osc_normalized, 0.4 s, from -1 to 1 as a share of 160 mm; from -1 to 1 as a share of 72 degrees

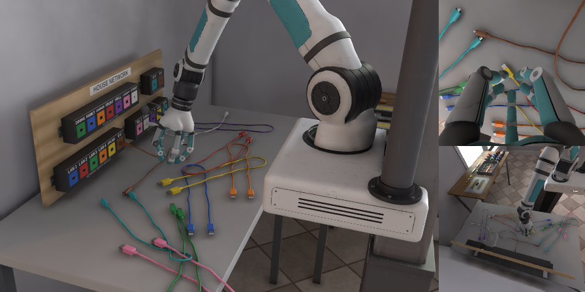R 540 -190 80, 17 20 -97, -62 -74 -26, 30, tips 0 -23 147, 22 -7 147, 14 19 147, -14 18 147, -22 -7 147. Base. Camera -10 988 707, 29 -86 -41, -94 -33 3

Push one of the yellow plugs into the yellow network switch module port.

[-0.036, 0.030, -0.119, -0.028, 0.021, 0.051, 0.62, 0.000, 0.000, 0.000, 0.000, 0.000, 0.000, 0.000, 0.000, 0.000, 0.000, 0.000, 0.000, 0.000, 0.000, 0.000, 0.000, 0.000, 0.000]
